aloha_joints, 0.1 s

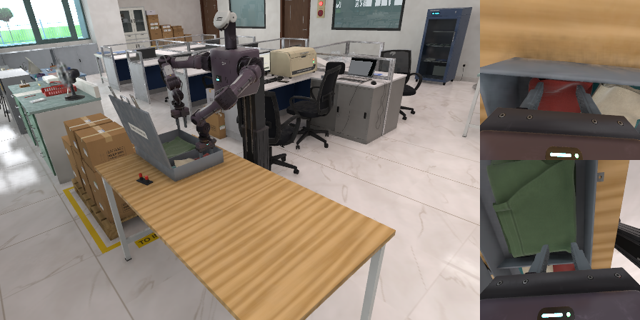R joints 91 56 -111 127 -73 -11 70, 344 -202 991, 0 1 -100, -100 0 0, 40. L joints 73 19 -117 98 -59 -21 77, 344 56 842, 0 0 -100, 100 0 0, 60. Torso joints 861. Base. Camera 1251 1528 1674, -56 -70 -44, -77 64 -5
[1.270, 0.340, -2.050, 1.711, -1.028, -0.358, 1.342, 0.55, 1.591, 0.973, -1.934, 2.218, -1.277, -0.200, 1.214, 0.37, 0.861, 0.000, 0.000, 0.000]

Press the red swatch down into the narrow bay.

[1.262, 0.338, -2.054, 1.702, -1.018, -0.363, 1.335, 0.55, 1.591, 0.973, -1.934, 2.219, -1.277, -0.200, 1.214, 0.37, 0.861, 0.000, 0.000, 0.000]
